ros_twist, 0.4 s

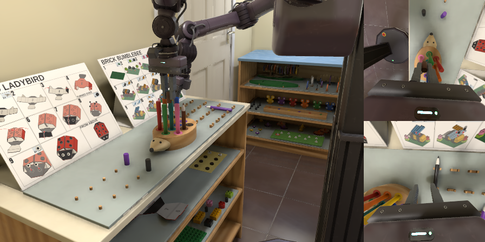R 505 -162 87, 25 10 -96, -3 -99 -11, 32. L 439 47 192, 0 0 -100, 98 -20 0, 15. Base. Camera 108 921 468, 30 -88 -36, -95 -30 -3

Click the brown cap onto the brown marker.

right_twist: {linear: {x: 0.084, y: -0.075, z: -0.015}, angular: {x: -0.13, y: 0.61, z: -0.28}}
right_gripper: {position: 0.032}
left_twist: {linear: {x: -0.050, y: -0.116, z: 0.001}, angular: {x: 0.00, y: 0.00, z: 0.00}}
left_gripper: {position: 0.000}
cmd_vel: {linear: {x: 0.000, y: 0.000}, angular: {z: 0.000}}
